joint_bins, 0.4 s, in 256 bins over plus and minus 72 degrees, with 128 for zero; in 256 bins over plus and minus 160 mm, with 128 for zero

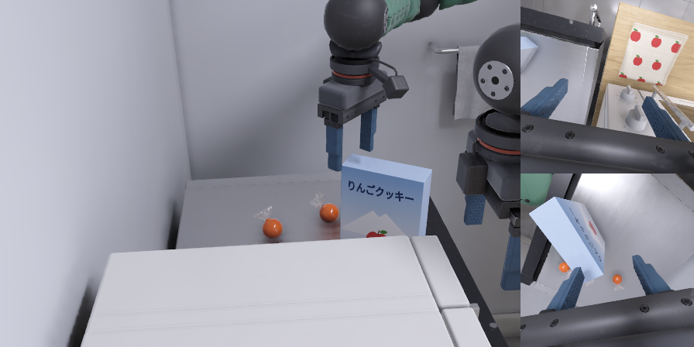R joints 67 23 -72 99 69 -101 115, 759 39 237, 1 0 -100, 70 71 1, 72. L joints 52 60 -55 122 75 -100 55, 644 314 256, 0 0 -100, 0 100 0, 110. Torso joints 886. Camera 901 859 678, 0 -87 -50, -100 3 -5

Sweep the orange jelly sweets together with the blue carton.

128 133 126 141 131 127 116 168 128 128 128 128 128 128 128 255 128
